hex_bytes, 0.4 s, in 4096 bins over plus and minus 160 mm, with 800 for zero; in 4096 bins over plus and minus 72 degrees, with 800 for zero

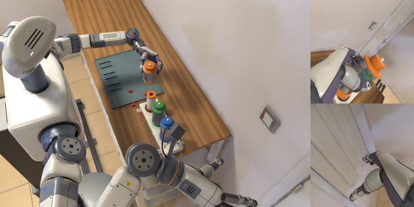R 184 603 218, 81 48 33, 43 -12 -90, 96, tips 15 -12 123, 21 106 124, 4 106 125, -13 107 122, -28 104 102. L -18 991 927, -5 30 -95, -100 0 5, 62, tips 15 -7 125, 21 -84 125, 4 -85 125, -13 -85 121, -28 -83 109. Base. Camera 1269, 1 81 59, 100 -1 0

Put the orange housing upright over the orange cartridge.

8008008008008008000008008008008008008008008008008008008008008008008007AEA1C81597A800828800800800800800800800800800800800800800800800800800800
